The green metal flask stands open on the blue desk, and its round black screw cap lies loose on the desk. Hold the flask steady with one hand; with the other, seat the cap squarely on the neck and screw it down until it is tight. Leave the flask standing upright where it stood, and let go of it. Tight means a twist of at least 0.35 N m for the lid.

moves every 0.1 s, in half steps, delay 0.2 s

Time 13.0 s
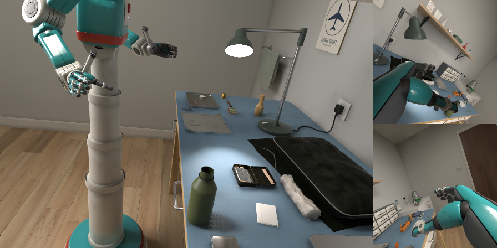C525 R456541383591509460465465413064t510492581i514569582m503570583r492570580l481569568e403515442 L483534483514493401401506485064t510508581i514430582m503430583r492430580l481431568e418522538

hold
Lt500501500i500498500
Lt500505498i500493497m500496498r500498499
Lt500511494i500488493m500490494r500493496l500496498
Lt499514491i500482488m500487492r500487492l499492494
Lt500512490i500489491m500488492r500486491l498488490
Li500492493m500491493r500491494l498489489
Li500495495r500494495l499493492
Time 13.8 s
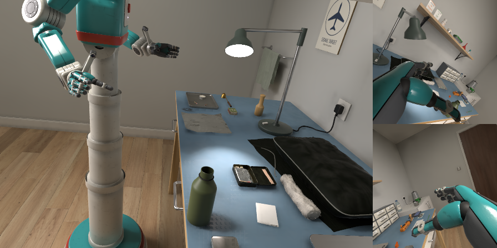C525 R456541383591509460465466413064t510492581i514569582m503570583r492570580l481569568e403515442 L483534483514493401401506485064t510518576i514420577m503421578r492423576l481428566e418522538

hold
Li500497496
hold
hold
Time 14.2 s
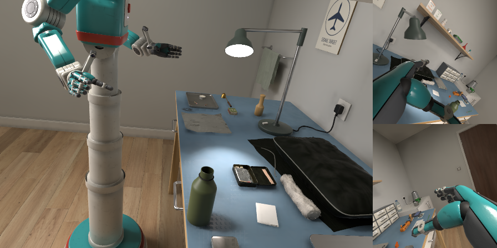C525 R456541383591509460465466413064t510492581i514569582m503570583r492570580l481569568e403515442 L483534483514493401401506485064t510524570i514413572m502413571r492412569l480419557e418522538

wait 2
Rt500497499i500504498m500502499r500501500 Ll500499498
Rt500491495i500511494m500508496r500505498l500502499
Rt500486492i500515490m500513492r500511494l499507495
Rt500487490i500515489m500513491r500512492l498511490
Ri500510492m500511492r500512491l498512489
Ri500505494r500508493l499508492
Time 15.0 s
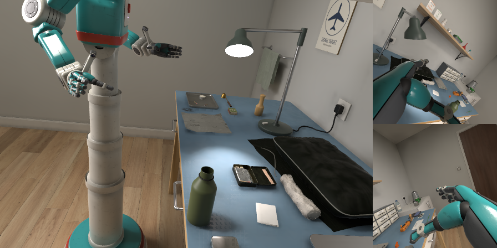C525 R456541383591509460465466413064t510482576i514580577m503580577r492578577l481573565e403515442 L483534483514493401401506485064t510525569i514412571m502412571r492412568l480418556e418522538

Rt500498498i500503496r500505496
Rl500502497
hold
Li500499498
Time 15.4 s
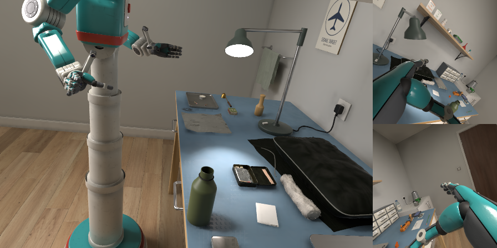C525 R456541383591509460465466413064t510476570i514586571m502588571r492587569l479582556e403515442 L483534483514493401401506485064t510525569i514412571m502412571r492412568l480418555e418522538

Li500499498
Li500499498
Li500499498
hold
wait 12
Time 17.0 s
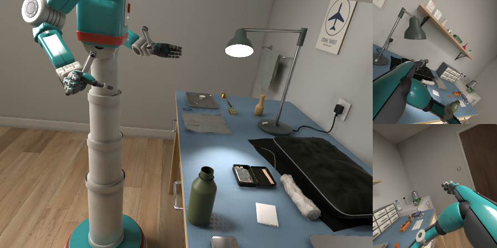C525 R456541383591509460465466413064t510475570i514587570m502588571r492588568l480583554e403515442 L483534483514493401401506485064t510525569i513411571m502412571r492412568l480417555e418522538

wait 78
R522492509505486498500e491492479 L514492493504500502500
R548486520511470494500e482482454 L531484482506500500500
R569482528516456493500e486480438 L545476473510500502500
R582478531519446495500 L557470467513500501500
R590476534523444501500 L564468465514500502500
